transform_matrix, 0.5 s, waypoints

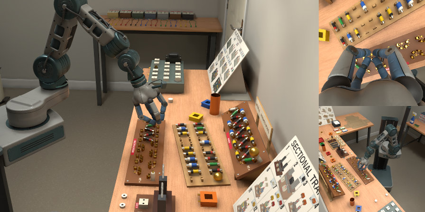R 419 -331 102, 21 -36 -91, -83 43 -36, 15, tips 0 -18 157, 17 0 157, 0 17 157, -17 0 157. Base. Camera -587 -1161 794, 70 57 -44, 64 -77 1
matrix: -0.524 -0.826 0.209 0.419 -0.827 0.434 -0.357 -0.331 0.204 -0.360 -0.910 0.102; gripper: 0.015; thumb: 0.000 -0.018 0.157; index: 0.017 0.000 0.157; middle: 0.000 0.017 0.157; ring: -0.017 0.000 0.157
base: 0.000 0.000 0.000

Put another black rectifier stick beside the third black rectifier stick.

matrix: -0.097 -0.942 0.321 0.567 -0.948 -0.010 -0.317 -0.348 0.302 -0.335 -0.892 0.075; gripper: 0.029; thumb: 0.000 -0.023 0.157; index: 0.023 0.000 0.157; middle: 0.000 0.024 0.158; ring: -0.024 0.000 0.157
base: 0.000 0.000 0.001
